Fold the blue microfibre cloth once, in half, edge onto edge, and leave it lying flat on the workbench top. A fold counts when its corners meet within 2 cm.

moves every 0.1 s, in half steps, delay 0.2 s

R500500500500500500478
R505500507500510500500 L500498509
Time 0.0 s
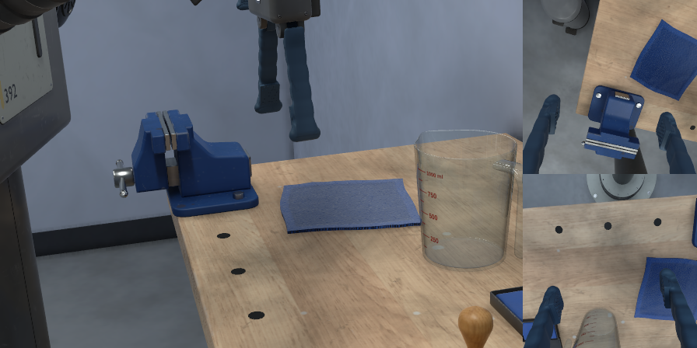C519 R502569496500600500471500596124e484498415 L495548582500600500530500405124e439489643

R515500516500526500460 L501494521
R527502531500540500463 L503486544
R537504544500546500466 L506478567
R543508554500550500500 L509472584
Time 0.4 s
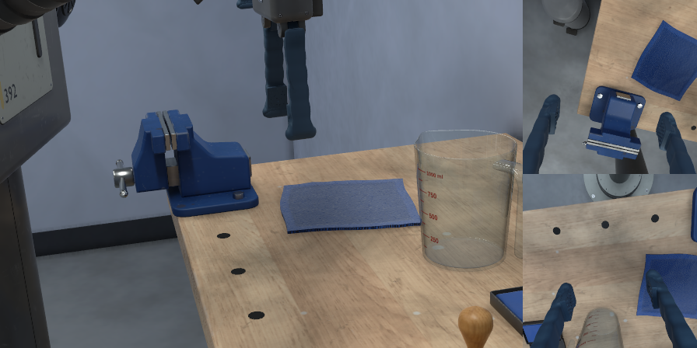C519 R504569498500600500481500598080e485499417 L495547585500600500530500405124e437490644

R546512557500550500471 L509468593
R548516556500550500500 L509472584e468520516
R548518556501550498500 L506478567e477516511
R548520556501550498500 L503486544
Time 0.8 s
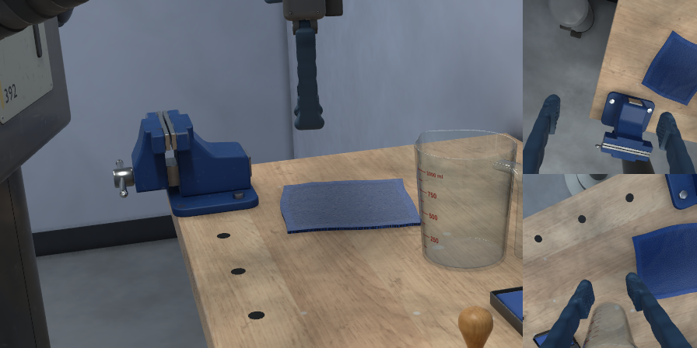C519 R512570507499600500510500600036e489501427 L497542598500600499530499405124e431494648

R548522556501550498500 L502492523
R547524554501550498500 L500496509
R546528553501550498500
R546530553501550498500
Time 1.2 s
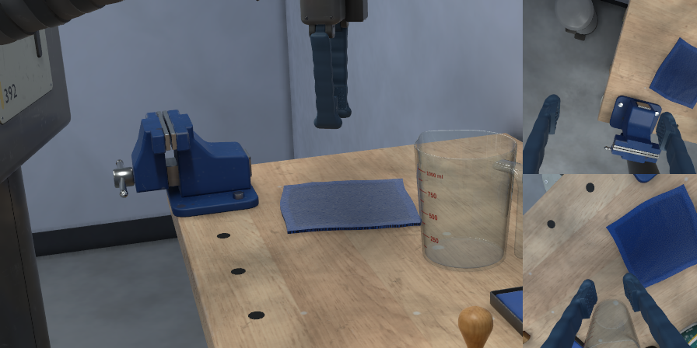C519 R520574516499600500537500593036e491504438 L497541604500600500530500405124e429495648

R544534552501550498500
R544536552501548498500
R543538549501548498500
R541542548501550498500
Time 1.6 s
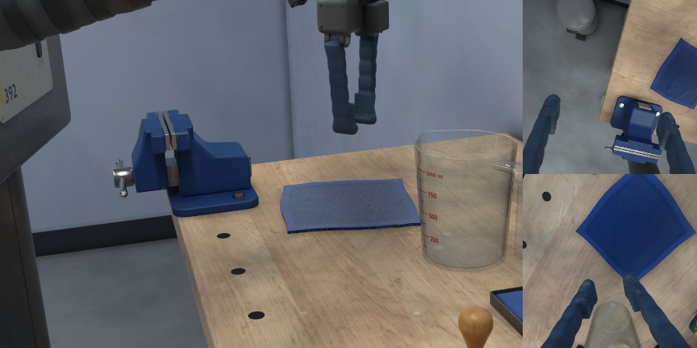C519 R527579525500600500562500578036e493509449 L497541604500600500530500405124e429495648

R539544548501550498500
R538548545500550500500
R537550544498550499500
R536554541499550497500
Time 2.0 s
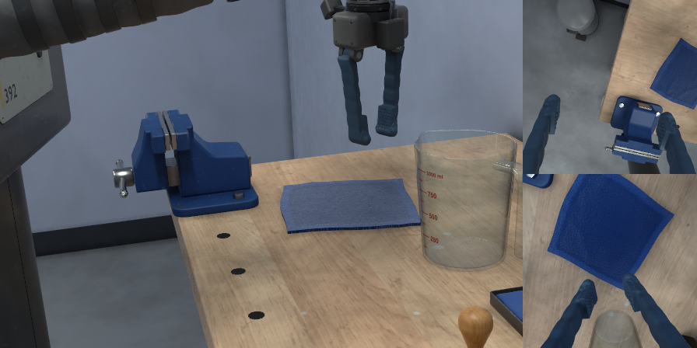C519 R533586533500600500582500558036e493515460 L497541604500600500530500405124e429495648

R532556540499550497500
R530560534501550498500
R526564530501550498500
R522564524501550498500
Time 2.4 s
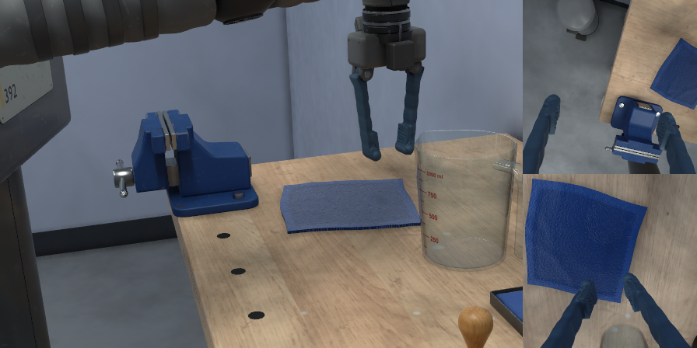C519 R539595539499600499595501532036e491523472 L497541604500600500530500405124e429495648

R517558519501548498500
R513548515501538498500e488552530
R507538512501524498500e492558516
R505526504e495552506
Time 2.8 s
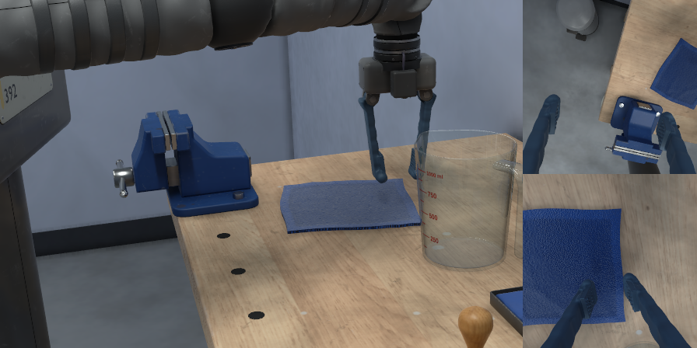C519 R542605543499600500600501506036e488531480 L497541604500600500530500405124e429495648

hold
hold
R500502500
hold
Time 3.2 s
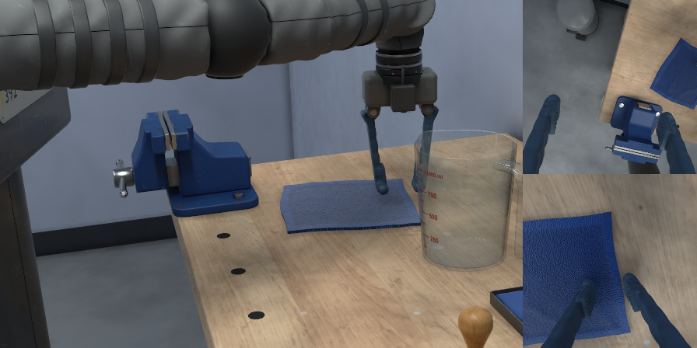C519 R543608543500600500600500501036e487538481 L497541604500600500530500405124e429495648

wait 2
R500502500
R500506500
R500510500
R500514500
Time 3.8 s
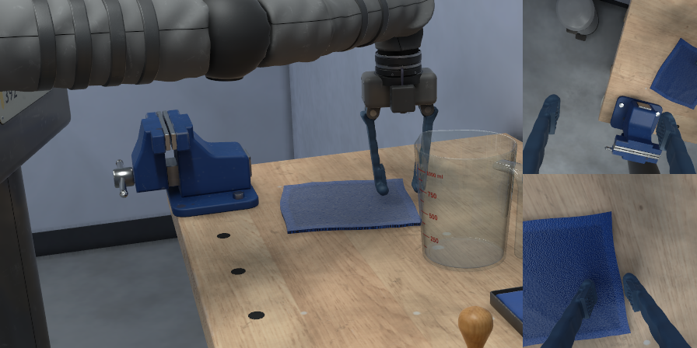C519 R543609544500600500600500501036e487538481 L497541604500600500530500405124e429495648

R501514498e498518499
R502514496e498522499
hold
R501506498
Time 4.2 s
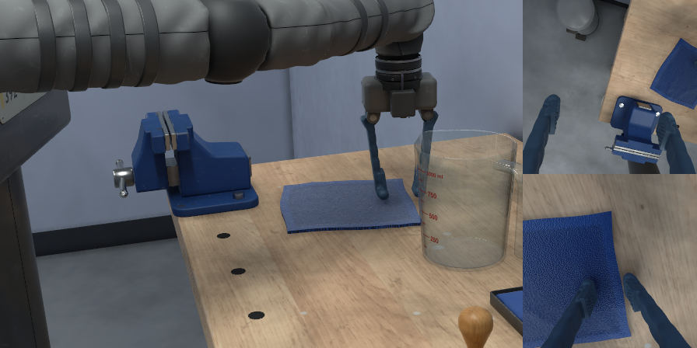C519 R543611543500600500600500501036e487540481 L497541604500600500530500405124e429495648

hold
hold
R500500500500500500464
hold
hold
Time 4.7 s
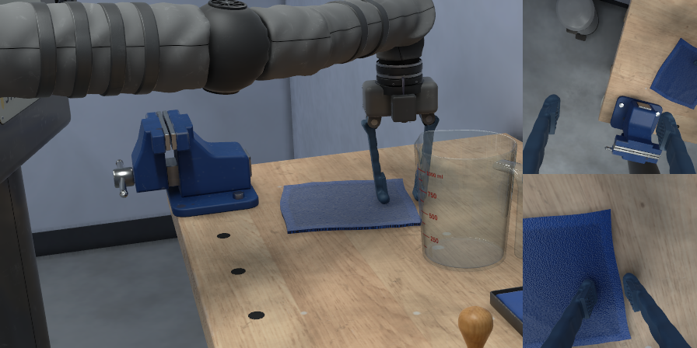C519 R543612543500600500600500501036e487541481 L497541604500600500530500405124e429495648

hold
hold
hold
hold
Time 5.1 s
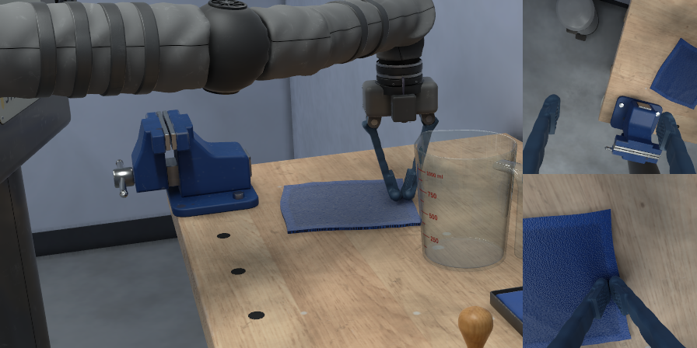C519 R543612543500600500600500501000e487541481 L497541604500600500530500405124e429495648

hold
R500500500500500500525
R499500502507500499500
R497498501512500499536
R498496499
R499498497506500501500
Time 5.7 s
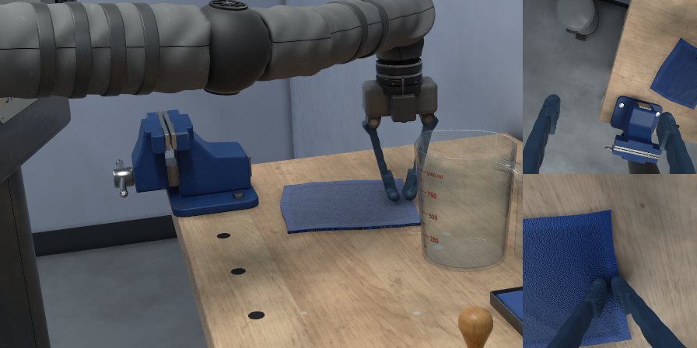C519 R543612543501600503600499501031e488542478 L497541604500600500530500405124e429495648

R500498500
R500502500
R500506500
R499510502
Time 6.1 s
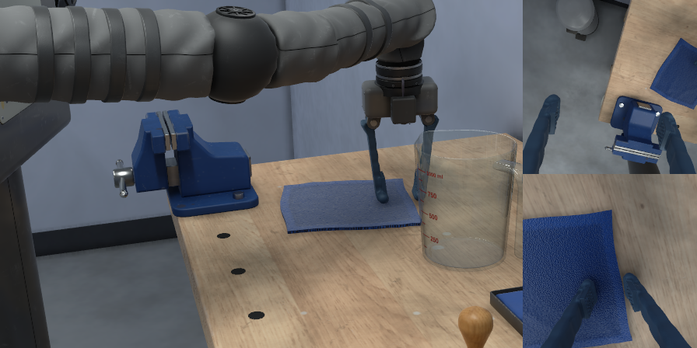C519 R543611543500600505600500501036e489543475 L497541604500600500530500405124e429495648

R500514500
R500514500
R500500500
hold
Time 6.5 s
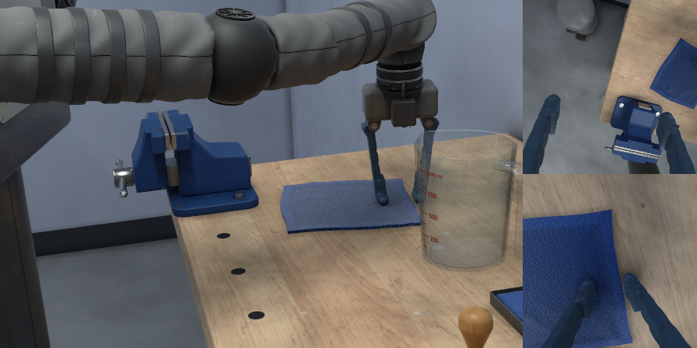C519 R542612543500600506600500501036e489543476 L497541604500600500530500405124e429495648

hold
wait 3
R500504500
R500508500500500500492
R497508501
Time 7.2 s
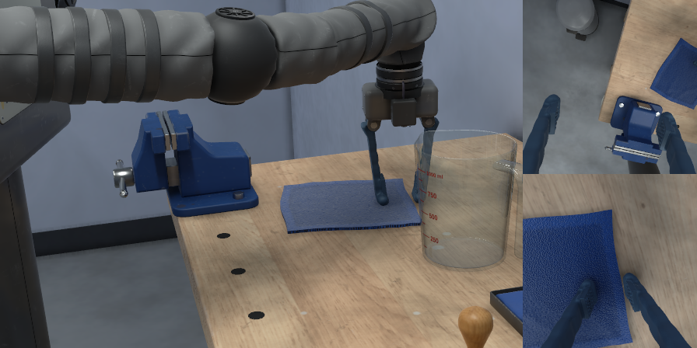C519 R542612543500600505600500501036e489543476 L497541604500600500530500405124e429495648

R496508500500500500484
R491508500
R489508499500500500490
R489508499500500500490
R489508499501500498490
R496506500501500498490
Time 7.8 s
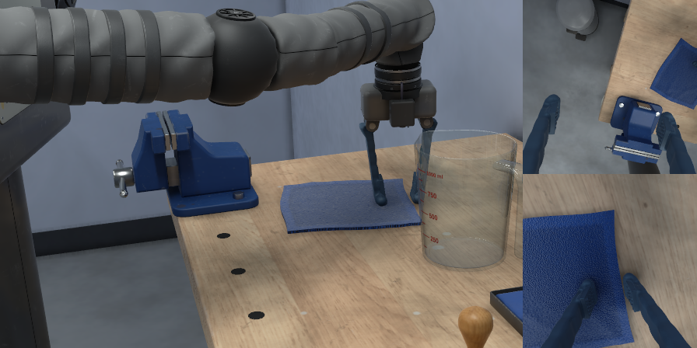C519 R541613543500600505600500501027e489544474 L497541604500600500530500405124e429495648

R494506499500500500490
R498504499500500500495
R498504499500500500495
R498504499500500500493
